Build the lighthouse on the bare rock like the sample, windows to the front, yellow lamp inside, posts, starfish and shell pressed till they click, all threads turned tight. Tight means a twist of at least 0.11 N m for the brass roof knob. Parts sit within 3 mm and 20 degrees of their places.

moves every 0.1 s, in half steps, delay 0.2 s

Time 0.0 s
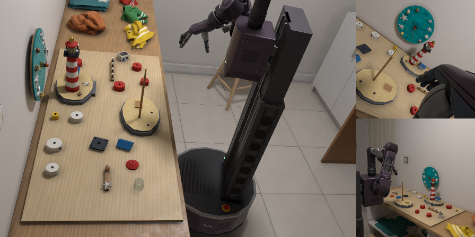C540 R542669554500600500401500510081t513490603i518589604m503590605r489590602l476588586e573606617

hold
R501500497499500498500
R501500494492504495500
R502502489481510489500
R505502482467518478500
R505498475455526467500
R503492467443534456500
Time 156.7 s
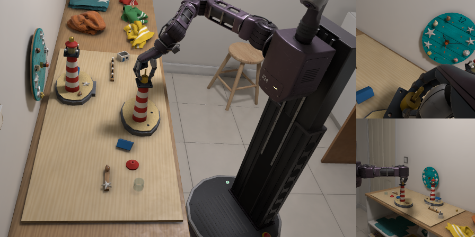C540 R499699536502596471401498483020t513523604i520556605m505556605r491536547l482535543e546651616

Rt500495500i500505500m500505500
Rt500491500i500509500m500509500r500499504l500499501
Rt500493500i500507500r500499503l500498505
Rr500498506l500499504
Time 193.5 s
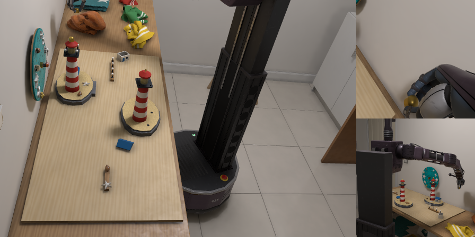C540 R415693649500600499409500460013t513527604i520553605m505554605r491536547l482535543e490621686

R503484498
hold
R503496501
hold
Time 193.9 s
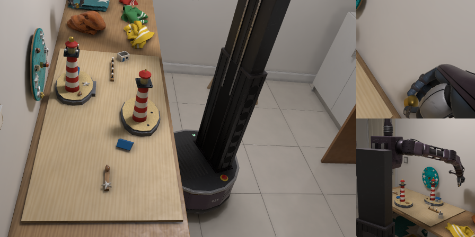C540 R415690649500600499409500459013t513527604i520553605m505554605r491536547l482535543e490616685

hold
hold
hold
B500504499
B501509498
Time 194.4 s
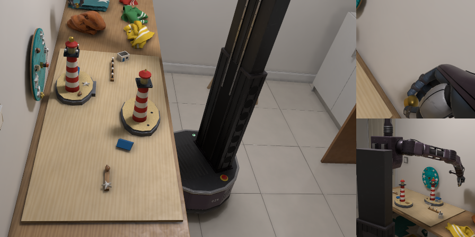C540 R414689649500600499409500460013t513527604i520553605m505554605r491536547l482535543e490616685

B501516496
B502523494
B502530492
B503536490
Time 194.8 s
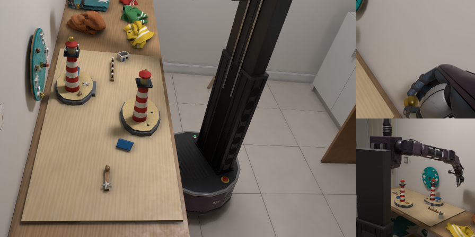C540 R417689646500600499408500461013t513527604i520553605m505554605r491536547l482535543e493616680

B503541489
B504546487
B504551486
B505557485
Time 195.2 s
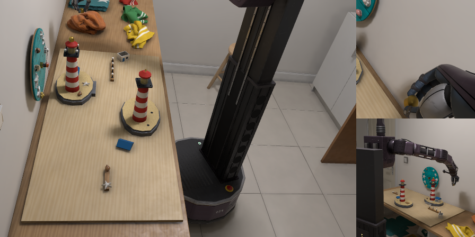C540 R423689636500600499407500463013t513527604i520553605m505554605r491536547l482535543e499616671

B505561484
B506564483
B506566482
B506569481
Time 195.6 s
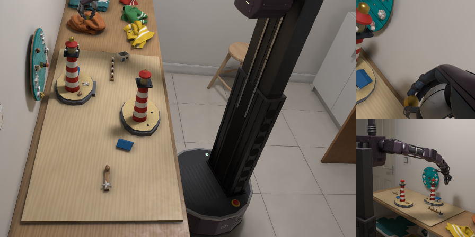C540 R434689619500600499405500468013t513527604i520553605m505554605r491536547l482535543e512616648

B506570481
B506572481
B506572481
B506573480
